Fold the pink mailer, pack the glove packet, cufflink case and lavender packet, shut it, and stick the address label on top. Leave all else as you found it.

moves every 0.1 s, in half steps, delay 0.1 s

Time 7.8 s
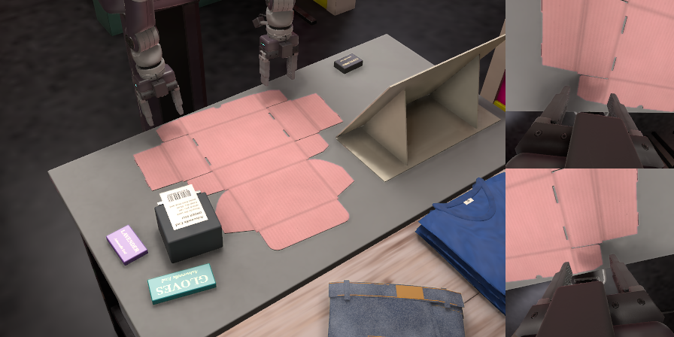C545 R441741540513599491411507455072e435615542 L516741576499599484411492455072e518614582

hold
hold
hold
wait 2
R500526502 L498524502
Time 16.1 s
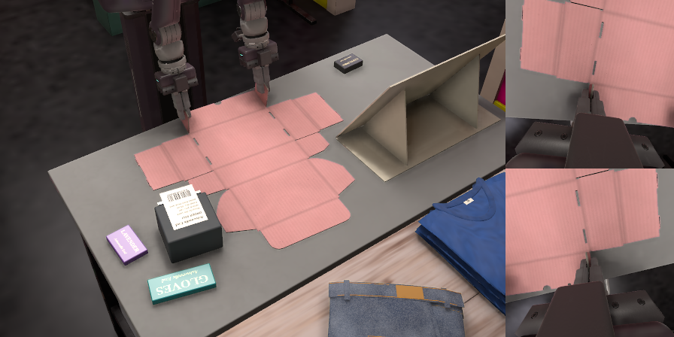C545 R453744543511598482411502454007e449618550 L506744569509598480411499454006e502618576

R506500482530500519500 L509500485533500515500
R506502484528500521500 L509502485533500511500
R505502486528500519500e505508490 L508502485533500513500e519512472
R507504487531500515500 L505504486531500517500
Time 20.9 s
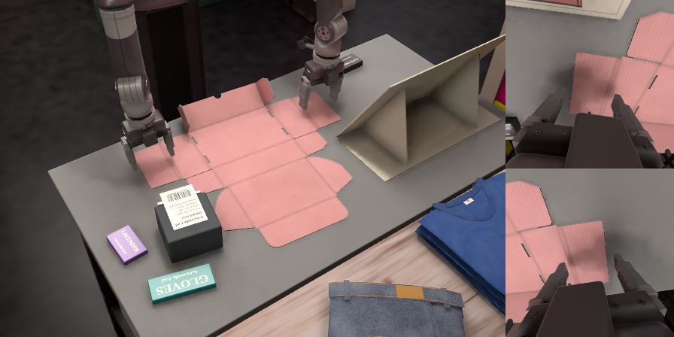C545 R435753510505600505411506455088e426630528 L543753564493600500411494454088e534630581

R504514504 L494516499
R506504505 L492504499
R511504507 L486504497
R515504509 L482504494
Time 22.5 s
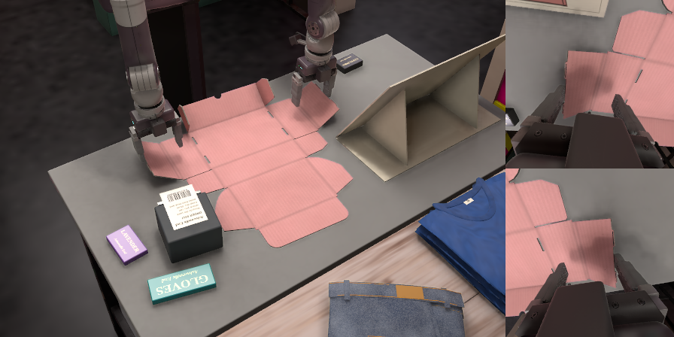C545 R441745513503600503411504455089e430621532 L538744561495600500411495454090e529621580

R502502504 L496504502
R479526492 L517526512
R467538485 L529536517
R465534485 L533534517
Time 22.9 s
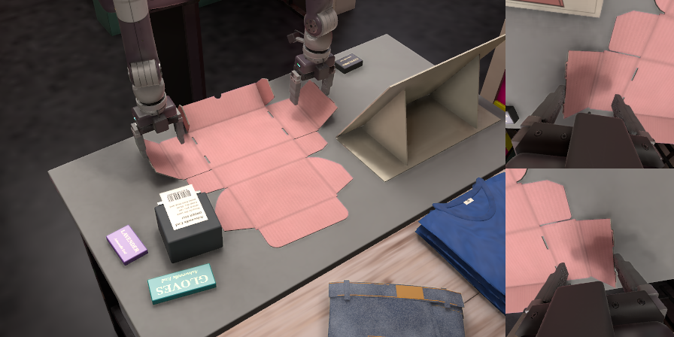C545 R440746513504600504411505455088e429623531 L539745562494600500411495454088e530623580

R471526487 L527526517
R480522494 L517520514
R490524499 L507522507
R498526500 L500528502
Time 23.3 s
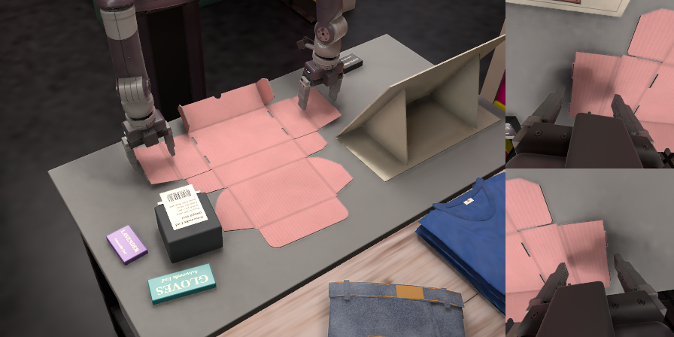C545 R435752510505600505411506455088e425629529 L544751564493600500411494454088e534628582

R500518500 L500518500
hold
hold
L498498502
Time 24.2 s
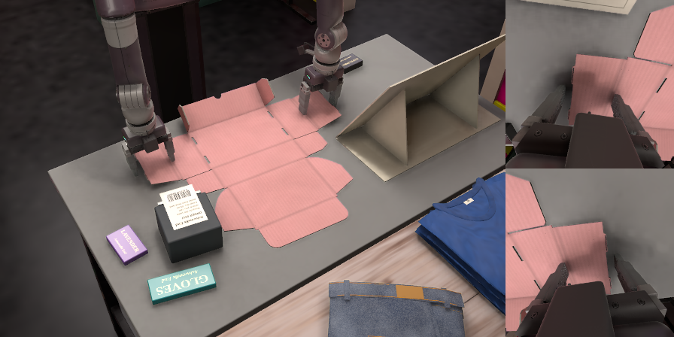C545 R435755510505600504411506455088e425631528 L544755564493600500411494454088e535631581

hold
R500498502
hold
R506498505 L494498497
R515498509 L485498492
R519496510 L481496492
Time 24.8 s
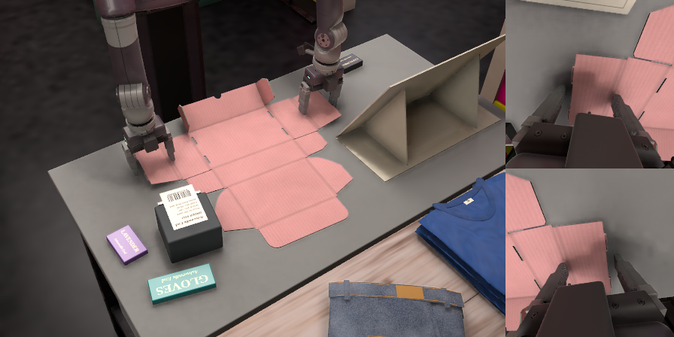C545 R436755510505600504411506455088e427631529 L543755564493600500411494454088e534631580

R513490507 L484490494
R506476505500500500497 L492478497500500502497
R504462504500500498500 L494464499
R505452507500500498490 L492452501498500502489
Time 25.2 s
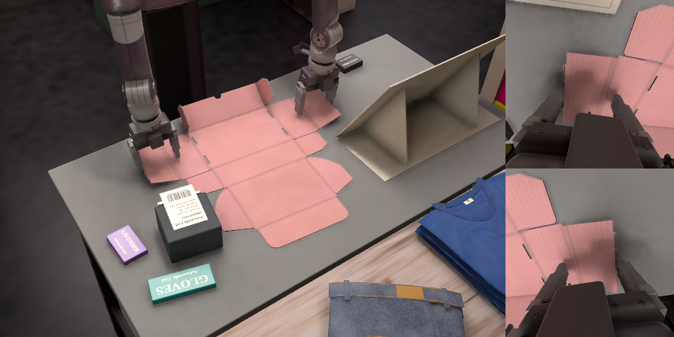C545 R438752511505600504411506455085e428627530 L541752562493600500411494454085e532627580

R506444505 L492444499498500500500
R509444507500500498479 L488444497500500500480
R513444507 L486444495500500500500
R519448512500500500483 L479448492498500500482
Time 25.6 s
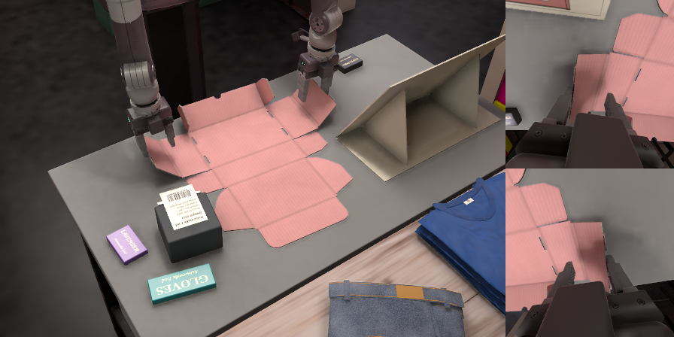C545 R439741512505600504411507455054e428618533 L539741562493600499411493454055e529618582

R527450515 L471450487
R536454522500500500487 L464456482498500500487
R544460524 L458460480
R552464527500500498488 L448462475500500500487
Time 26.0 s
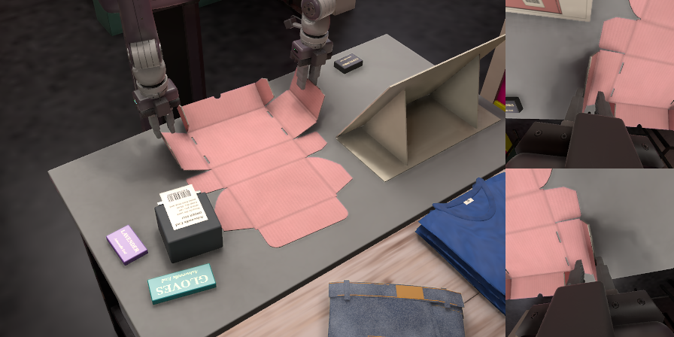C545 R445731515505600503411506455025e431609538 L533731559494600498411494454024e523609583

R561466532 L439466470498500500500
R567472537 L431474467
R569482537 L429482467
R571494537 L429492465
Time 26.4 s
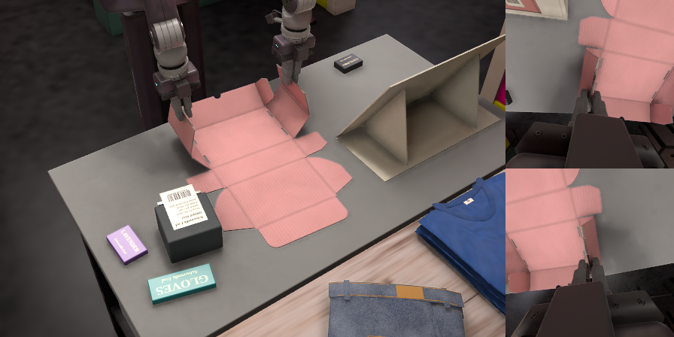C545 R458724522505600503411506455013e438603545 L521724552495600497411494454011e513603581

R573504537 L429504465
R557508532 L442510472
R533506517 L467508485
R511490507500500498510 L487490493500500502511
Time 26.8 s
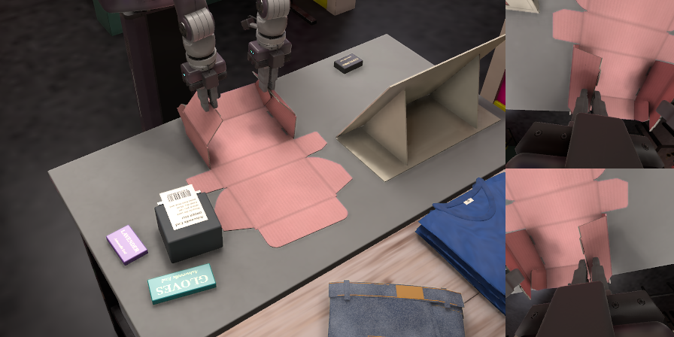C545 R473724529505600503411506455013e448605551 L506724545494600497411494454012e502604576

R502464502 L496464498
R498456496500500498505 L504456498498500500503
R497468490 L512468497
R493488467498500500508 L531488487498500500507
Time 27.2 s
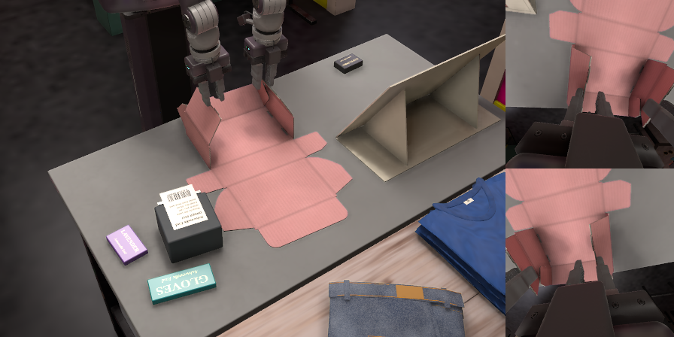C545 R474719529506600503411507455026e446601553 L505719544494600497411493454026e502600579

R486502432 L559502472498500500500
R483510406498500498509 L584510458496500500509
R478510391496500496500 L599512451
R476516397494500497508 L597516457496500498509
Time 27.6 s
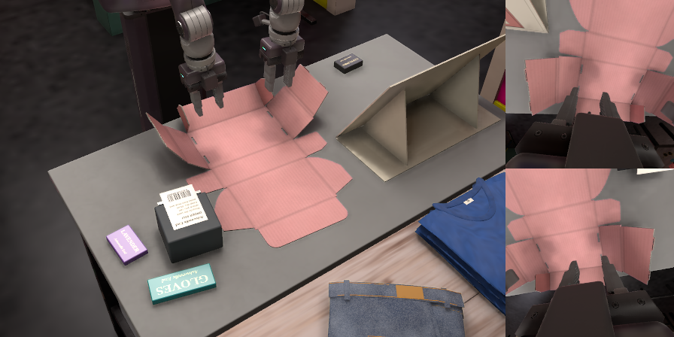C545 R472718516507600502411507455043e443604547 L517718538494600495411492454042e509603578

R479526410 L586526464
R480546434498500500510 L565546476496500498510
R484572460500500500500 L541572490500500500500
R486592483502500502511 L522590500502500500511
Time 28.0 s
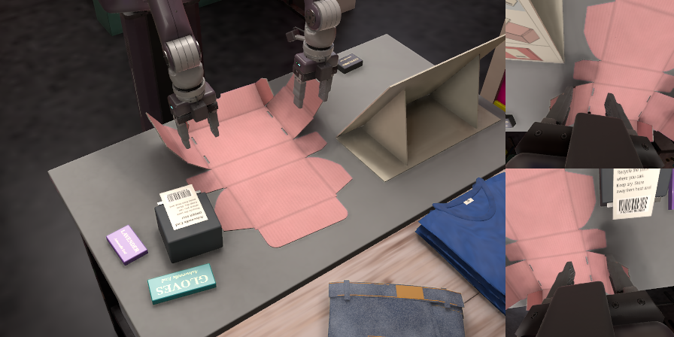C545 R467725497508600501411508454061e440615536 L536725530494600494411492455061e519614575

R486604495504500502500 L511602507504500500500
R490582501 L503582510504500500500
R494540503500500500500 L499542508
R498508504 L498508504498500500500
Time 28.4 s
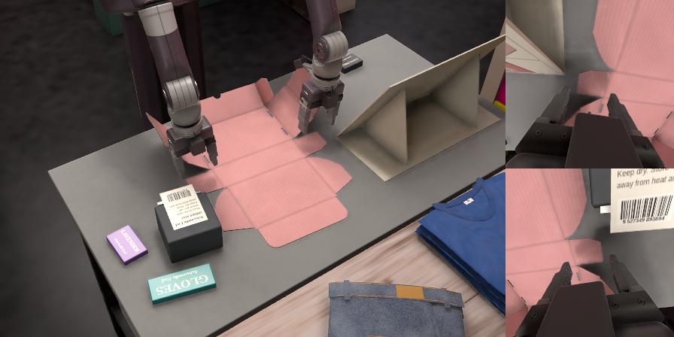C545 R465745494507600504411508455072e440633530 L539745531493600497411492454072e524632571

hold
R500498504
hold
R500504502 L498504502
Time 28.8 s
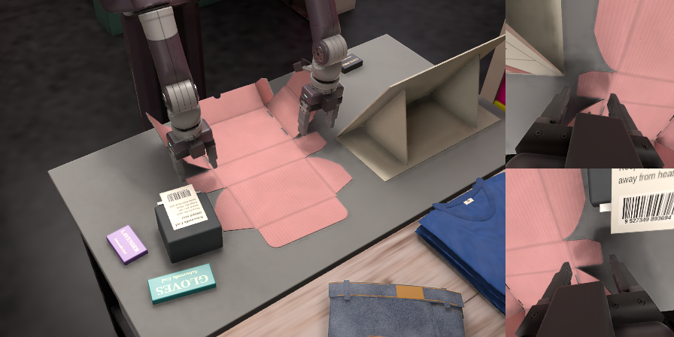C545 R465746494507600504411508455072e440633530 L539745531493600496411492455072e524632571

R502526502 L496526502
R504548504 L494550499
R504550504 L494550497
R504536502 L494534499
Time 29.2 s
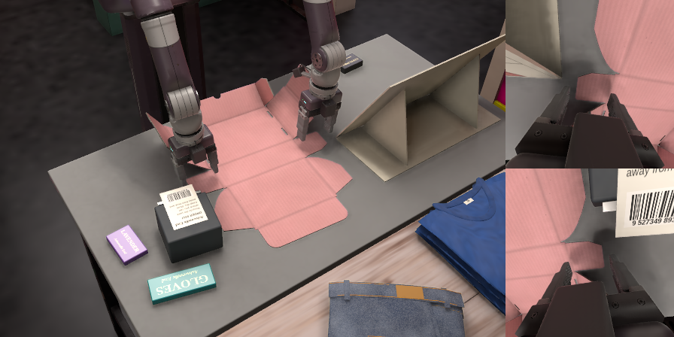C545 R465751494507600504411508455072e441638530 L539751531493600497411492454072e524638570

R504516504498500500500 L494516499
R505502507 L492506499
R511502507 L486506497
R513502507 L482504494
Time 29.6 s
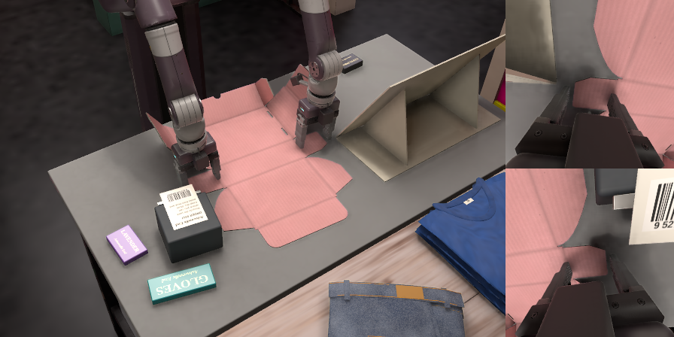C545 R466756495506600503411507454073e443643530 L538755530494600496411493454073e523642569

R511502507 L482504494
R508500505 L486502497500500504500
R506496505 L490498497
R506490505 L490492499
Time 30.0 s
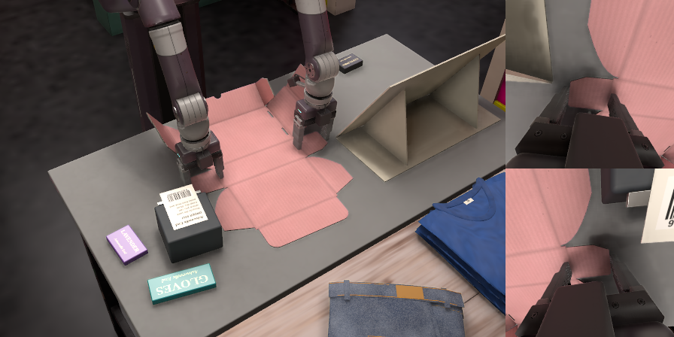C545 R468756496505600503411506455074e443643530 L536755529495600497412494454074e522642569

R508476505 L488478497
R509464507 L486464497
R515460511 L482460494
R519462514 L477462492
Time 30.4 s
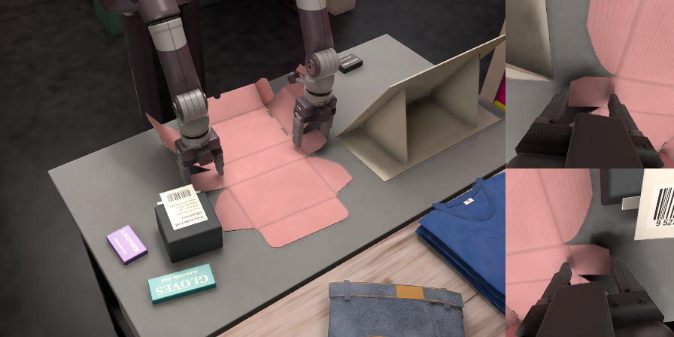C545 R468751496505600503411506454074e444637531 L536750529495600497411494454074e521636569

R525464516 L473464489
R528468519 L469468487
R532474519 L463474484
R534480521 L461480484
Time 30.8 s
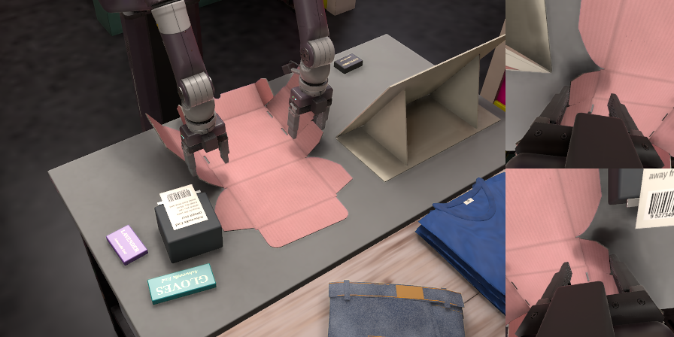C545 R473742498505600502411505454073e446630534 L531742527495600497412494454073e517630568

R538486524 L458486482
R540492524 L456492482
R542500524505500492500 L456502482497502508500
R542510524507500489481 L456512482495502512481
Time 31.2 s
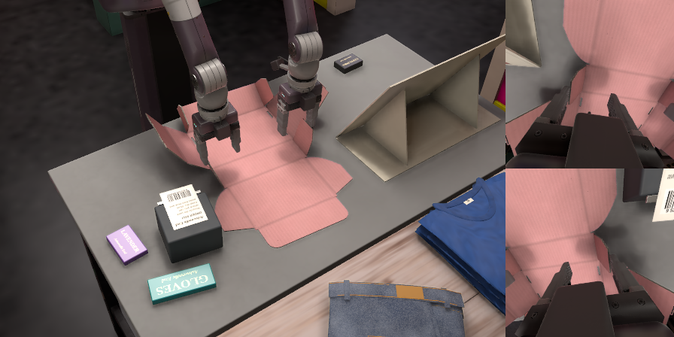C545 R480738502505600502411506455073e450628537 L523738523495600497412494454072e512627567

R538524522507500487500 L459526484492502515500
R530540519509498485460 L465540487492500519471
R523554514510498481500 L475556492492500521500
R517558510510500479480 L483558492490500521480
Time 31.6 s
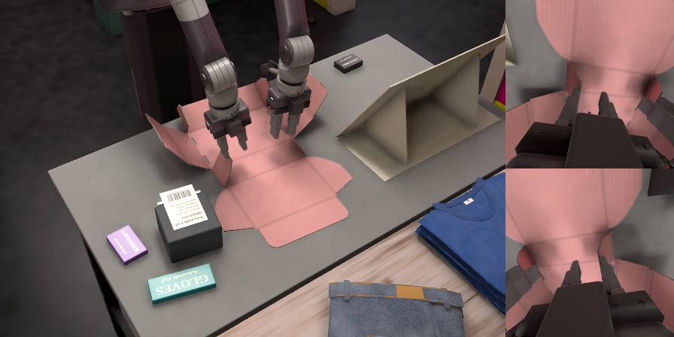C545 R487741506512599506412514455031e452632538 L516740519488599493412486454031e511630566

R513550509510500479500 L482550494488500521500
R509540511508500481500 L484542498490500517500
R499504506501500494500 L496510504495500506500
R486462497493500509504 L507474507503500492500
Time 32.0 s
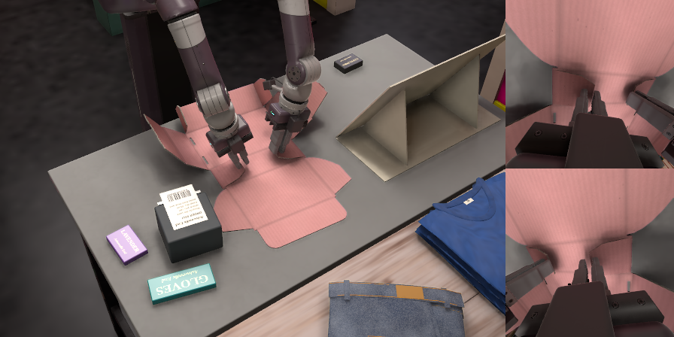C545 R491753507526596514415529456011e450642535 L513752517473596487415470456011e514641566

R477440490492500515500 L511460509505500488500
R469436489493500513509 L513458509505500488506
R460434496492500515500 L521458512507500489500
R451432503492500517511 L527456515507500489510
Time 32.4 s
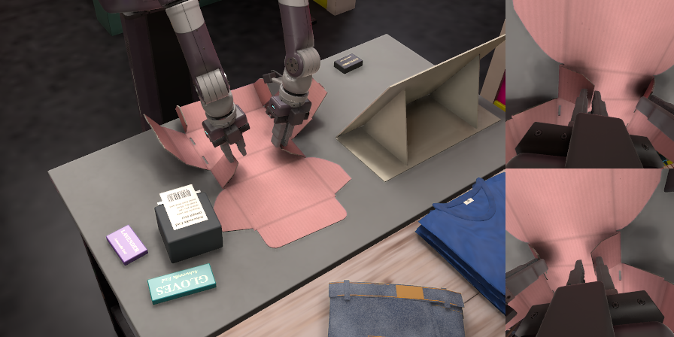C545 R485741505517598508413518455025e449628537 L516745519481598490413479455017e513633567

R449442509496500518500 L536460520509502489500
R449460513502500520514 L542466524513502487516
R444480517510500525500 L550472525518500482500
R442492517512500525500 L550478525518500482500
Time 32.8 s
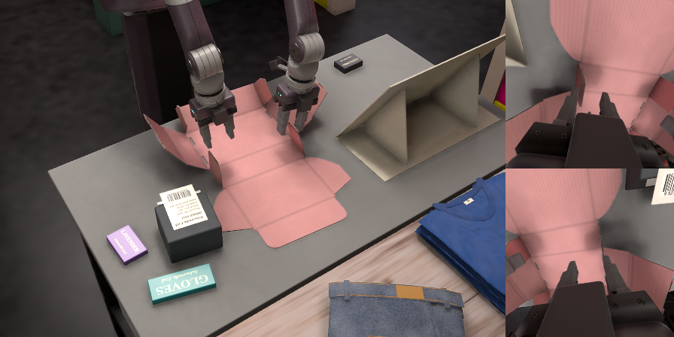C545 R475730507503600507411506454050e447619539 L524737523490599498412490454043e514627568

R461496512508500517500 L533486517511500487500
R483498506 L511494509
hold
R498498502
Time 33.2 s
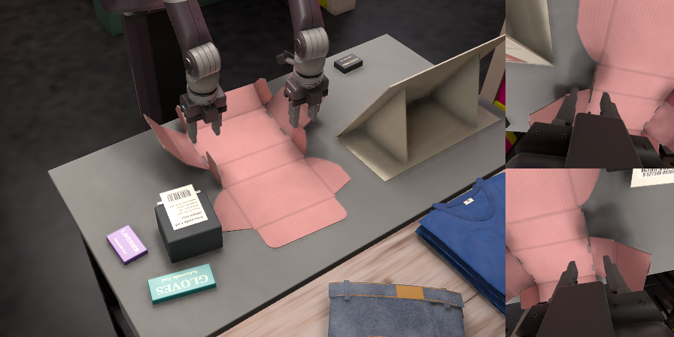C545 R468730509494599512411500454050e446619538 L530734526497600504411500454043e515626568

hold
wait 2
L498498504
hold
hold
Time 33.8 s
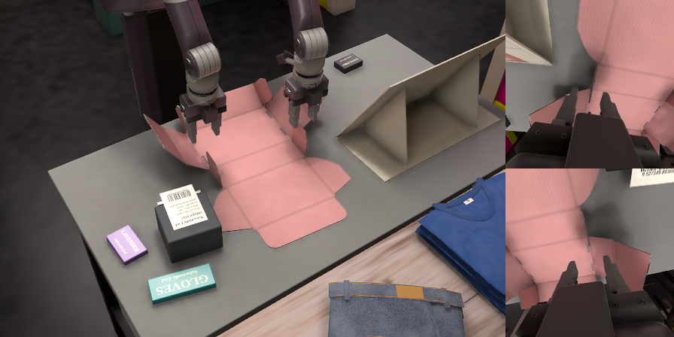C545 R468730509493599512411500455050e447619538 L530734526498600505411500454043e515626568

hold
L498526500502500500500
L496550500502500500496
L496550502502500502500
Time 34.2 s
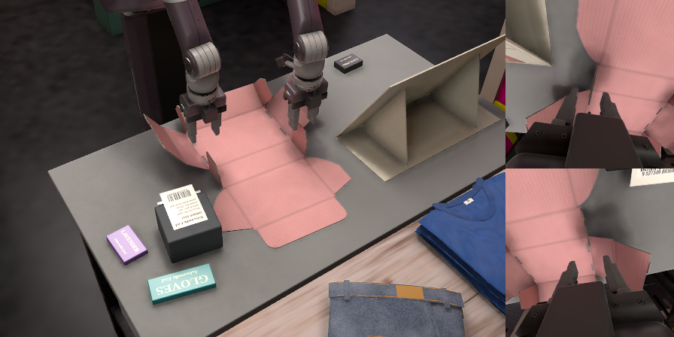C545 R468730509494599512411500455050e447619538 L529740526497600506411500454043e515631567

L494536499500500502492
L492522499500500500500
L490510497
L492504499
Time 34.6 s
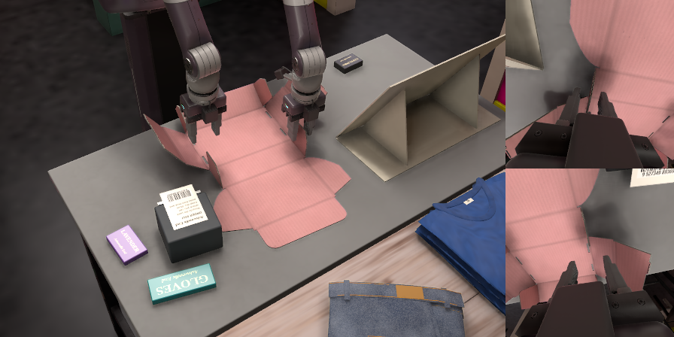C545 R468730509493599512411500455050e446619538 L528746525497600507411500454035e514636566

hold
hold
L500498502500500500478
hold
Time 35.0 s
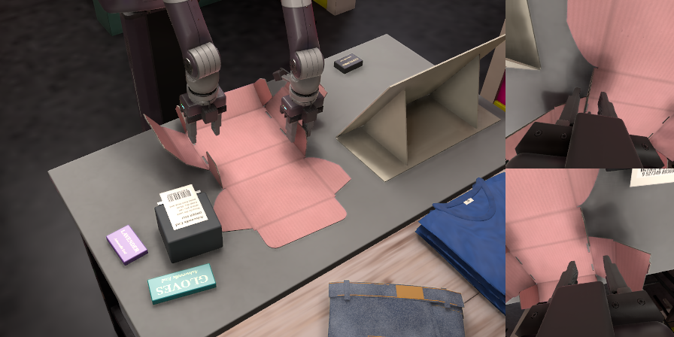C545 R468730509493599512411500455050e447619538 L528746525497600507411500454033e514637565

hold
hold
L500498502500500500486
hold
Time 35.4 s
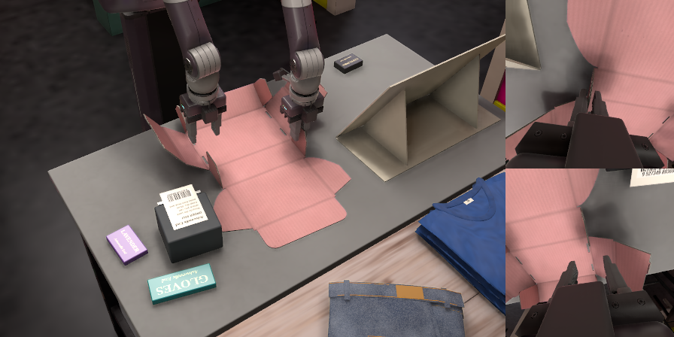C545 R468730509493599512411500455050e447619538 L528746525497600507411500454006e514637565

hold
hold
L500498502496500498500
L497496506487500493500
L495494510475500488500
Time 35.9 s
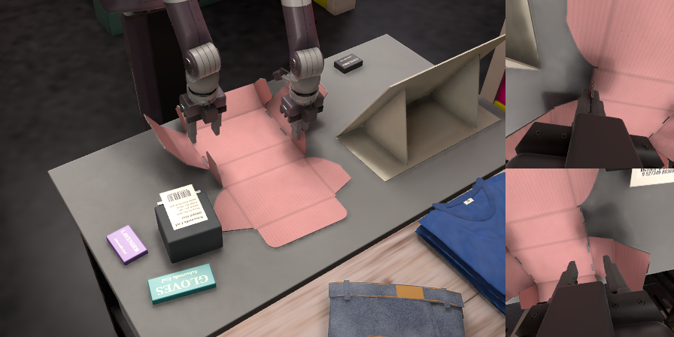C545 R468730509493599512411500455050e447619538 L528746525499600502411500454006e514634566

L492492515467500487500
L492492517465502491500
L494494518467502491500
L496494516467502489500
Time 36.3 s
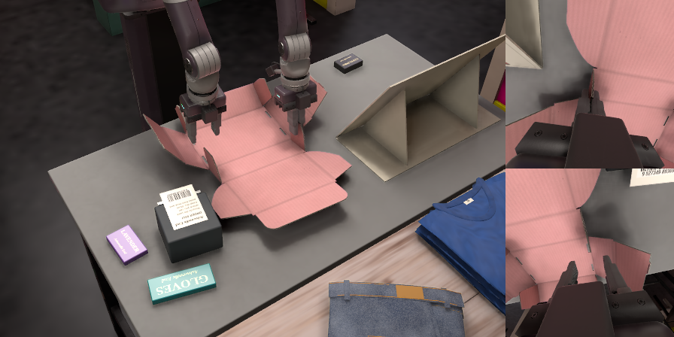C545 R468730509494599512411500455050e447619538 L526744528506598480411496455006e512627569

Re500502502 L494496516467500485500e494490503
L492496515467500483500
L491498515470498477500
L491500513470496473500
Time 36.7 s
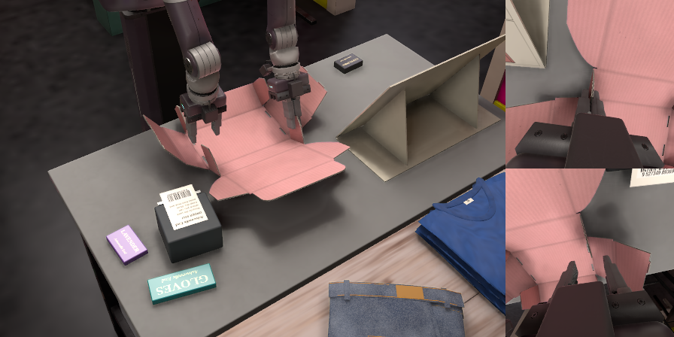C545 R468730509493599512411500455050e446619538 L525743531519588456411497455006e509624571

L493500513470496475500
L494502516468500481500
L495504514467500483500
L493506513467500483500
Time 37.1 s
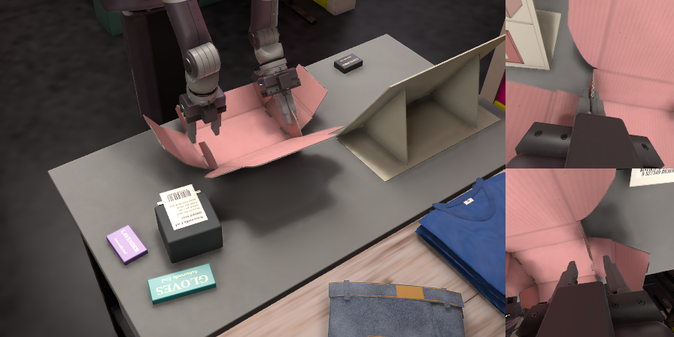C545 R468730509494599512411500455050e446619538 L523743534531573440411500454006e505630570

L493506511468500481500
L495506512469502483500
L497506508481502490500
hold
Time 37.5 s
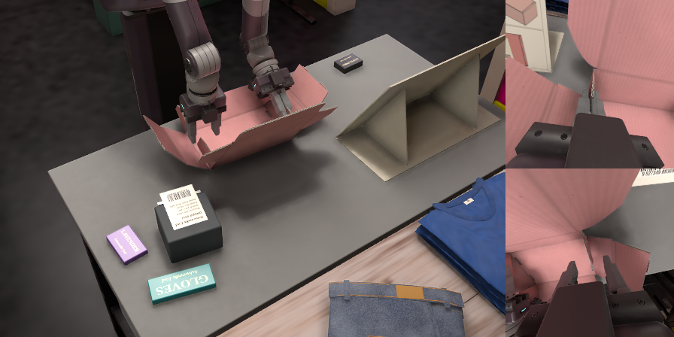C545 R468730509494599512411500455050e446619538 L522743537539553425411499454006e500644571

L500502500
hold
R500504502
R500528504498498498500
R497552506494498497492
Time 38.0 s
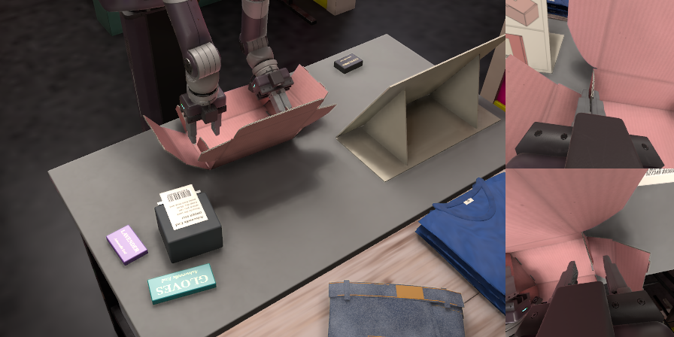C545 R468731509494599512411500454050e447621538 L522743537539553425411499454006e500644571

R497548506
R500530504496500498495
R502514502
R503510506498500498478
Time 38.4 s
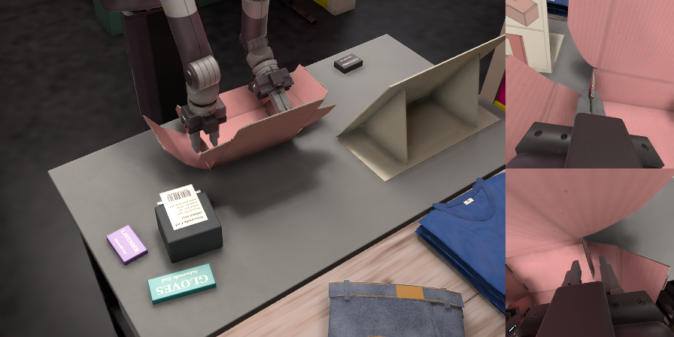C545 R468740510495599509411500454037e448626537 L522743537539553425411499454006e500644571

hold
hold
hold
R500498500500500500486
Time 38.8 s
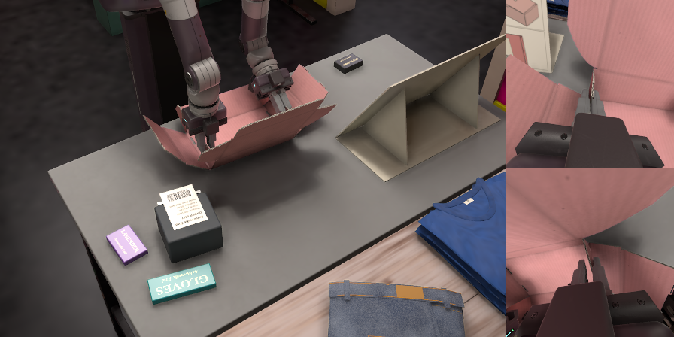C545 R469741510496600509411500454015e448626538 L522743537539553425411499454006e500644571

hold
L500502500500500498524
hold
hold
